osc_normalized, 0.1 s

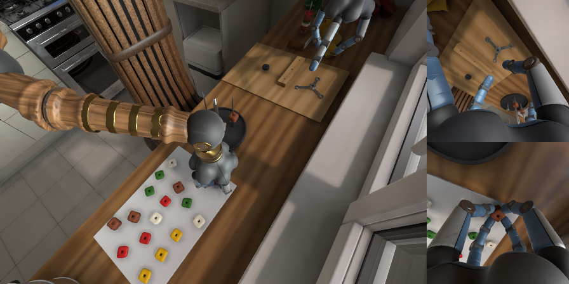R 704 -189 35, 0 0 -100, 98 -20 0, 27, tips 0 -23 178, 23 0 178, 0 23 178, -23 0 178. L 675 367 198, 0 0 -100, 98 20 0, 36, tips 0 28 179, 146 0 157, 0 -28 179, -146 0 157. Camera 904 -294 637, -44 26 -86, 66 74 -11

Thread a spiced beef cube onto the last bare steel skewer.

[-0.010, 0.007, 0.079, 0.000, 0.000, 0.042, 0.88, 0.000, 0.008, -0.004, -0.016, 0.000, -0.003, 0.000, -0.009, -0.010, 0.012, -0.001, -0.006, 0.000, 0.000, 0.000, 0.000, 0.000, 0.000, 0.63, 0.000, 0.000, 0.000, 0.000, 0.000, 0.000, 0.000, 0.000, 0.000, 0.000, 0.000, 0.000]
